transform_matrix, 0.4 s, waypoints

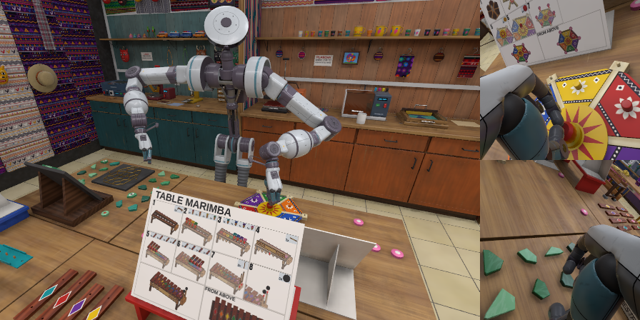R 421 -349 916, 1 0 -100, 74 67 0, 31, tips 24 22 136, 24 94 137, 9 54 93. L 483 414 855, 0 -1 -100, -81 -58 0, 0, tips 23 -48 131, 29 -66 134, 9 -55 81. Base. Camera 1439 609 1536, -85 -32 -43, -35 94 1
right matrix: -0.673 0.740 0.008 0.421 0.740 0.673 -0.004 -0.349 -0.009 0.003 -1.000 0.916; gripper: 0.031; thumb: 0.024 0.022 0.136; index: 0.024 0.094 0.137; middle: 0.009 0.054 0.093
left matrix: 0.581 -0.814 0.002 0.483 -0.814 -0.581 -0.011 0.414 0.010 0.005 -1.000 0.855; gripper: 0.000; thumb: 0.023 -0.048 0.131; index: 0.029 -0.066 0.134; middle: 0.009 -0.055 0.081
base: 0.000 0.000 0.000

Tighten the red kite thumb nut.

right matrix: -0.673 0.740 0.007 0.422 0.740 0.673 -0.004 -0.350 -0.008 0.003 -1.000 0.915; index: 0.024 0.093 0.137; middle: 0.009 0.055 0.093
left matrix: 0.971 -0.239 -0.005 0.480 -0.239 -0.971 0.006 0.410 -0.007 -0.004 -1.000 0.847; thumb: 0.025 -0.057 0.128; index: 0.030 -0.058 0.130; middle: 0.009 -0.055 0.080
